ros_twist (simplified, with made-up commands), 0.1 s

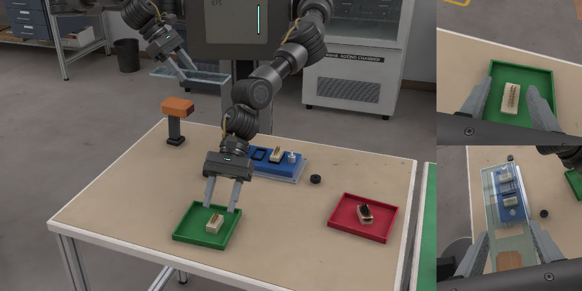R 503 -84 258, 15 63 -77, 97 -23 0, 56. L 839 59 67, 74 -16 -66, -21 -98 0, 50. Camera 1684 246 744, -84 -18 -51, -18 98 -5

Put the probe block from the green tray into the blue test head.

right_twist: {linear: {x: 0.000, y: 0.000, z: 0.000}, angular: {x: 0.00, y: 0.00, z: 0.00}}
right_gripper: {position: 0.046}
left_twist: {linear: {x: 0.000, y: 0.000, z: 0.000}, angular: {x: 0.00, y: 0.00, z: 0.00}}
left_gripper: {position: 0.050}
